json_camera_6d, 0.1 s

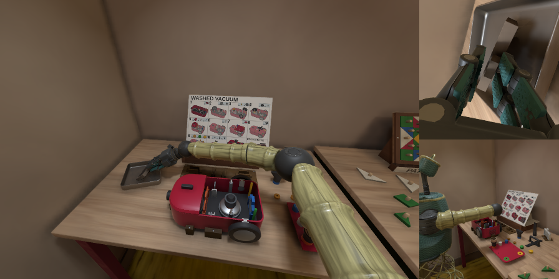R -318 147 824, -87 43 26, 50 73 46, 22. Base. Camera 629, 0 -85 -52
{"arm": {"position": [-0.318, 0.147, 0.824], "rotation": [0.000, -0.529, 0.849, 0.501, 0.734, 0.458], "gripper": 0.022}, "base": [0.000, 0.000, 0.000]}

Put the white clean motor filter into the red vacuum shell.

{"arm": {"position": [-0.314, 0.144, 0.823], "rotation": [-0.002, -0.530, 0.848, 0.502, 0.733, 0.459], "gripper": 0.022}, "base": [0.000, 0.000, 0.000]}
